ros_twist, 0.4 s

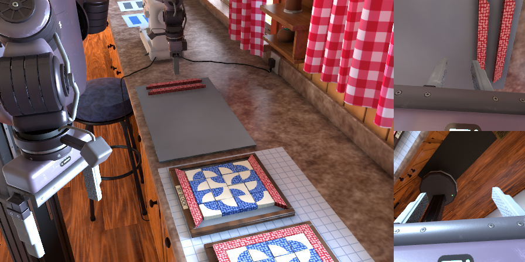R 468 -335 361, 0 0 -100, 0 -100 0, 110. L 89 654 136, -1 1 -100, -54 84 1, 40. Base. Camera 826 -625 762, -39 76 -53, 90 44 -2

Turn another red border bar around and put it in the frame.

right_twist: {linear: {x: 0.000, y: 0.000, z: 0.000}, angular: {x: 0.00, y: 0.00, z: 0.00}}
right_gripper: {position: 0.110}
left_twist: {linear: {x: -0.072, y: 0.121, z: -0.001}, angular: {x: -0.03, y: -0.01, z: 0.32}}
left_gripper: {position: 0.040}
cmd_vel: {linear: {x: 0.000, y: 0.000}, angular: {z: 0.000}}
